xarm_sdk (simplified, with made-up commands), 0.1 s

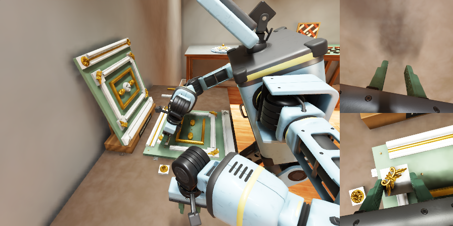R 461 129 82, 39 1 -92, 1 -100 0, 53. L 300 453 97, 0 0 -100, 100 -1 0, 34. Base. Camera 279 713 623, 21 -81 -54, -98 -22 -5
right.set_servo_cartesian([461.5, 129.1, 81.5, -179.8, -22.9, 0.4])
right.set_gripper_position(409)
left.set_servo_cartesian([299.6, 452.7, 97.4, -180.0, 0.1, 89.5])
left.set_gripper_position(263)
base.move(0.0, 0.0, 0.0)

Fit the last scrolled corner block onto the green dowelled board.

right.set_servo_cartesian([460.3, 129.0, 64.2, -179.9, -22.9, 0.4])
right.set_gripper_position(335)
left.set_servo_cartesian([299.7, 452.9, 97.5, -180.0, 0.2, 89.5])
